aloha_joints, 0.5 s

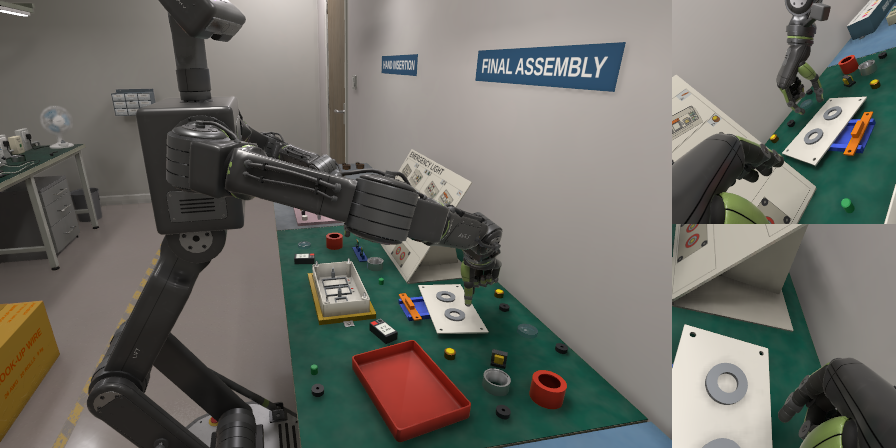R joints 80 36 -105 68 112 -34 -34, 591 -162 61, 0 -1 -100, 60 80 0, 22, tips 15 21 125, 15 72 125, 6 43 74, -10 40 66, -21 39 60. L joints 46 61 -69 127 41 -35 34, 409 108 127, 15 -29 -94, -71 63 -31, 96, tips 15 12 123, 21 -106 124, 4 -106 125, -13 -107 122, -28 -104 102. Torso joints 458. Base. Camera 139 -910 564, 17 91 -37, 98 -19 -1
[0.795, 1.057, -1.204, 2.216, 0.714, -0.616, 0.596, 1.00, 0.015, 0.012, 0.123, 0.021, -0.106, 0.124, 0.004, -0.106, 0.125, -0.013, -0.107, 0.122, -0.028, -0.104, 0.102, 1.401, 0.633, -1.838, 1.194, 1.948, -0.594, -0.599, 0.22, 0.015, 0.021, 0.125, 0.015, 0.072, 0.125, 0.006, 0.043, 0.074, -0.010, 0.040, 0.066, -0.021, 0.039, 0.060, 0.458, 0.000, 0.000, 0.000]

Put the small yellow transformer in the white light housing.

[0.795, 1.070, -1.206, 2.220, 0.723, -0.607, 0.590, 1.00, 0.015, 0.012, 0.123, 0.021, -0.106, 0.124, 0.004, -0.106, 0.125, -0.013, -0.107, 0.122, -0.028, -0.104, 0.102, 1.409, 0.633, -1.847, 1.206, 1.939, -0.588, -0.581, 0.22, 0.015, 0.021, 0.125, 0.014, 0.072, 0.126, 0.006, 0.044, 0.074, -0.010, 0.040, 0.066, -0.021, 0.039, 0.059, 0.458, 0.001, -0.002, 0.000]
